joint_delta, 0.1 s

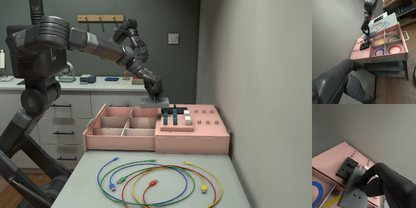R joints 108 44 -121 98 -124 46 -106, 585 -220 989, 11 3 -99, 99 -1 11, 1, tips 14 39 125, 24 54 126, 6 55 125, -10 42 56, -22 42 51. L joints 59 49 -32 107 84 -89 -10, 457 214 1085, 0 0 -100, -57 82 0, 96, tips 15 12 123, 21 -106 124, 4 -106 125, -13 -107 122, -28 -104 102. Torso joints 329. Base. Camera 641 -1363 1324, -4 95 -31, 100 4 0

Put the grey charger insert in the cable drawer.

R532597471550504475449499t503521492i497489495m499491496r500500500l501499501 L504499500499501497501500 T498 B500500500
